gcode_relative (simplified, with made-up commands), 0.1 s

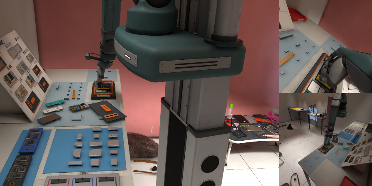R 101 -541 29, 16 4 -99, -19 -98 -7, 3, tips 18 33 106, 19 59 108, 6 44 65. Base. Camera 355 767 527, -31 -87 -38, -95 32 3

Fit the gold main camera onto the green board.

G91 G1 X5.8 Y20.5 Z-1.5 A0.1 B-0.3 C0.0 S0.0
